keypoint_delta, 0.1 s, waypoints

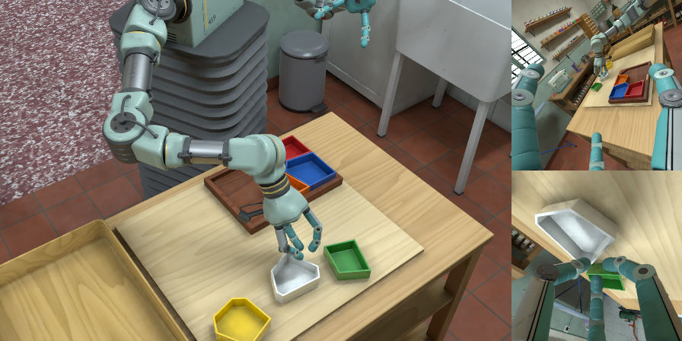R 98 962 765, 38 88 -28, 53 4 85, 20, tips 0 -18 147, 15 9 146, -15 9 146. L 239 743 1346, -37 7 -93, -92 11 37, 142, tips 0 82 147, 71 -41 147, -71 -41 147. Base. Camera 1038, 0 69 72, 100 0 0

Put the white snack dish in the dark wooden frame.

R502499502496501495501502502t500500500i500500500m500500500 L500500500500500500500500500 B500500500
